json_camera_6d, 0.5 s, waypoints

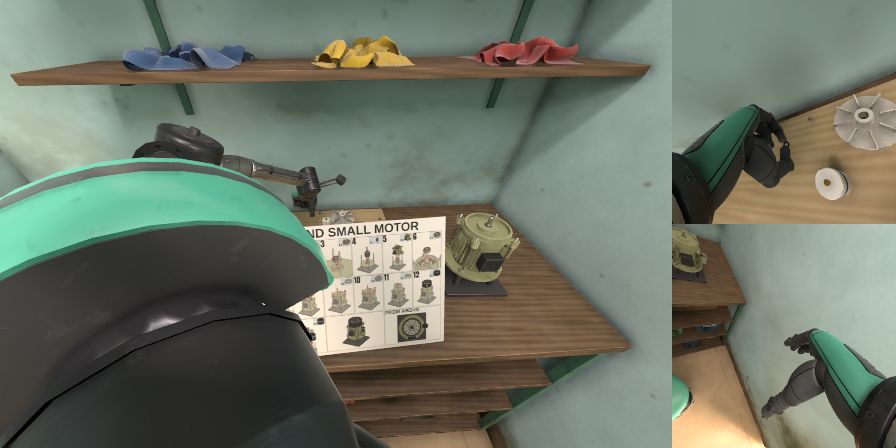R 421 244 -137, 1 77 63, 76 -42 50, 96, tips 15 -12 123, 21 106 124, 4 106 125, -13 107 122, -28 104 102. L -95 -39 878, 0 76 65, 34 61 -71, 0, tips 18 -35 106, 19 -56 108, 6 -44 66, -10 -41 58, -22 -41 53. Base. Head 57 39. Camera 586, -1 -77 -63
{"right": {"position": [0.421, 0.244, -0.137], "rotation": [-0.655, -0.476, 0.587, 0.755, -0.420, 0.503], "gripper": 0.096, "thumb": [0.015, -0.012, 0.123], "index": [0.021, 0.106, 0.124], "middle": [0.004, 0.106, 0.125], "ring": [-0.013, 0.107, 0.122], "little": [-0.028, 0.104, 0.102]}, "left": {"position": [-0.095, -0.039, 0.878], "rotation": [0.940, -0.222, 0.259, 0.341, 0.614, -0.712], "gripper": 0.000, "thumb": [0.018, -0.035, 0.106], "index": [0.019, -0.056, 0.108], "middle": [0.006, -0.044, 0.066], "ring": [-0.010, -0.041, 0.058], "little": [-0.022, -0.041, 0.053]}, "base": [0.000, 0.000, 0.000], "head": [0.993, 0.681]}

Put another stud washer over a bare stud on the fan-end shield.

{"right": {"position": [0.421, 0.244, -0.136], "rotation": [-0.655, -0.476, 0.586, 0.755, -0.420, 0.503], "gripper": 0.096, "thumb": [0.015, -0.012, 0.123], "index": [0.021, 0.106, 0.124], "middle": [0.004, 0.106, 0.125], "ring": [-0.013, 0.107, 0.122], "little": [-0.028, 0.104, 0.102]}, "left": {"position": [0.009, -0.051, 0.801], "rotation": [0.991, -0.090, 0.101, 0.135, 0.647, -0.751], "gripper": 0.000, "thumb": [0.019, -0.040, 0.105], "index": [0.020, -0.053, 0.107], "middle": [0.006, -0.044, 0.065], "ring": [-0.011, -0.042, 0.058], "little": [-0.022, -0.041, 0.053]}, "base": [0.000, 0.000, 0.000], "head": [0.992, 0.681]}
